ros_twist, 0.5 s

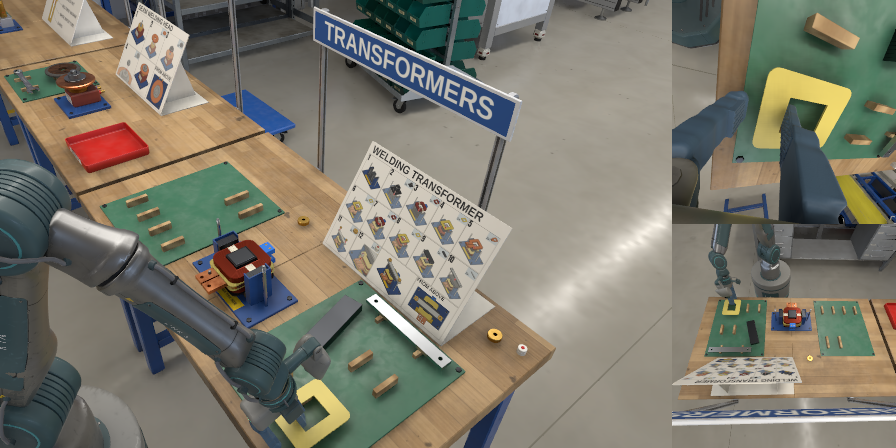R 404 -221 30, 29 2 -96, 95 5 29, 45. Base. Camera 124 -666 929, 48 61 -63, 81 -59 4

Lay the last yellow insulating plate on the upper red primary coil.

twist: {linear: {x: 0.000, y: 0.000, z: 0.000}, angular: {x: 0.00, y: 0.00, z: 0.00}}
gripper: {position: 0.007}
cmd_vel: {linear: {x: 0.000, y: 0.000}, angular: {z: 0.000}}
